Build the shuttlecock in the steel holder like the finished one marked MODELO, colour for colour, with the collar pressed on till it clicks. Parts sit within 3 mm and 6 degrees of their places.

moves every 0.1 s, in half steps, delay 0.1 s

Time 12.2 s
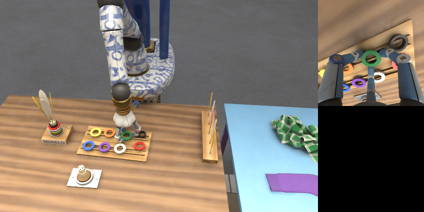C544 R464716429500600500547500412047t500469646i527515647m473516647e456585475

Ri494497498m505498498
R500490500t500506499
R500470500t500505499m505498498
R495446494m505497498
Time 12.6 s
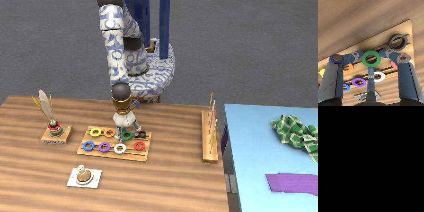C544 R464715429500600500547500412045t500471646i526515646m473516646e456585475

R487424483500496500500
R472418464500490500500
R459428443500486500500
R448446426501482502500
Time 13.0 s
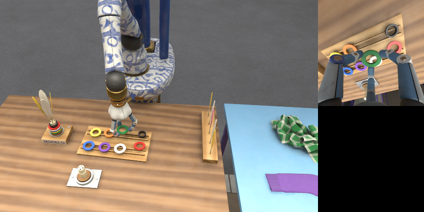C544 R460699424500600500550500414045t500471646i526515646m473516646e455580483

R441466417501480502500
R435480413500480500500
R434490412500480500500
R436496411498480501500
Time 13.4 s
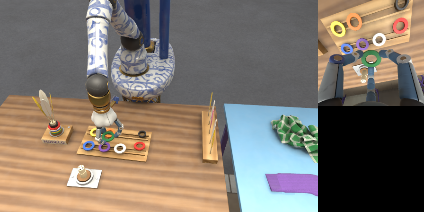C544 R447693407500600500562500422045t500471646i526515646m473516646e449585477

R436500411498480501500
R438502414498482501500
R439506418498486501500
R450508430498492501500
